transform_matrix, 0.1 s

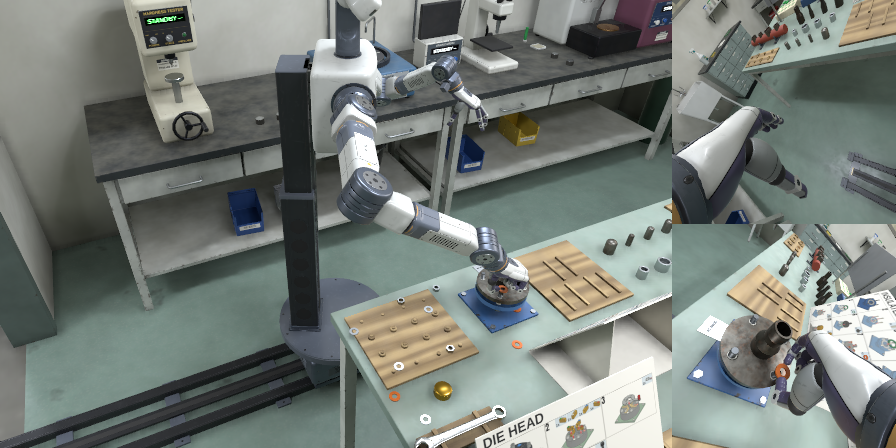R 471 -496 912, 0 -1 -100, 93 37 0, 12, tips 17 28 107, 18 65 109, 6 45 64, -10 43 57, -22 42 51. L 477 244 1016, 0 0 -100, -97 26 0, 96, tips 15 12 123, 21 -106 124, 4 -106 125, -13 -107 122, -28 -104 102. Base. Camera 72 -1501 1906, -3 79 -61, 100 3 -1
right matrix: -0.367 0.930 0.004 0.471 0.930 0.367 -0.005 -0.496 -0.006 0.001 -1.000 0.912; gripper: 0.012; thumb: 0.017 0.028 0.107; index: 0.018 0.065 0.109; middle: 0.006 0.045 0.064; ring: -0.010 0.043 0.057; little: -0.022 0.042 0.051
left matrix: -0.256 -0.967 -0.003 0.477 -0.967 0.256 0.002 0.244 -0.001 0.003 -1.000 1.016; gripper: 0.096; thumb: 0.015 0.012 0.123; index: 0.021 -0.106 0.124; middle: 0.004 -0.106 0.125; ring: -0.013 -0.107 0.122; little: -0.028 -0.104 0.102
base: 0.000 0.000 0.000

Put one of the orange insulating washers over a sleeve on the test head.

right matrix: -0.359 0.933 0.003 0.471 0.933 0.359 -0.005 -0.495 -0.006 0.001 -1.000 0.912; gripper: 0.000; thumb: 0.017 0.035 0.104; index: 0.019 0.057 0.105; little: -0.021 0.041 0.052
left matrix: -0.256 -0.967 -0.003 0.477 -0.967 0.256 0.002 0.244 -0.001 0.003 -1.000 1.015
